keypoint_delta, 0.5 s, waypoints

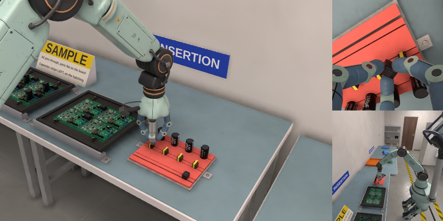R -11 610 808, 1 100 -1, 6 1 100, 13, tips 0 -14 145, 14 7 146, -13 7 146. Base. Camera 682, 2 54 84, 100 -4 0

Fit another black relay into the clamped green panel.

R443500596516500517492500485t500503499i492497497m508498497
